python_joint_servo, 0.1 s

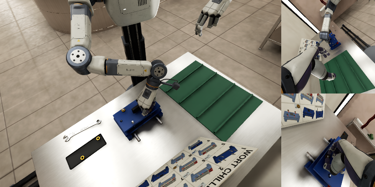R joints 66 18 -93 89 38 -103 128, 551 -90 85, 1 1 -100, 57 -82 0, 5, tips 17 32 107, 18 60 108, 7 44 67, -9 40 60, -21 40 54. L joints 106 83 -95 129 114 -64 -25, 387 243 347, 0 0 -100, -37 93 0, 70, tips 15 -5 125, 24 -89 125, 6 -89 125, -10 -40 66, -22 -40 59. Torso joints 839. Base. Camera 898 -171 745, -57 9 -82, 29 95 -10
right.servo_j([1.149, 0.312, -1.615, 1.547, 0.663, -1.794, 2.237])
right.gripper.move(0.005)
right.move_thumb(0.017, 0.032, 0.107)
right.move_index(0.018, 0.060, 0.108)
right.move_middle(0.007, 0.044, 0.067)
right.move_ring(-0.009, 0.040, 0.060)
right.move_little(-0.021, 0.040, 0.054)
left.servo_j([1.859, 1.448, -1.654, 2.244, 1.981, -1.111, -0.431])
left.gripper.move(0.070)
left.move_thumb(0.015, -0.005, 0.125)
left.move_index(0.024, -0.089, 0.125)
left.move_middle(0.006, -0.089, 0.125)
left.move_ring(-0.010, -0.040, 0.066)
left.move_little(-0.022, -0.040, 0.059)
torso.move(0.839)
base.move(0.000, 0.000, 0.000)

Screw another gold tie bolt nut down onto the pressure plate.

right.servo_j([1.096, 0.191, -1.478, 1.318, 0.757, -1.986, 2.514])
right.gripper.move(0.000)
right.move_thumb(0.018, 0.038, 0.104)
right.move_index(0.019, 0.053, 0.104)
right.move_middle(0.007, 0.044, 0.064)
right.move_ring(-0.010, 0.041, 0.057)
right.move_little(-0.021, 0.041, 0.052)
left.servo_j([1.861, 1.445, -1.652, 2.243, 1.983, -1.112, -0.428])
left.move_index(0.024, -0.090, 0.125)
left.move_middle(0.006, -0.090, 0.125)
torso.move(0.838)
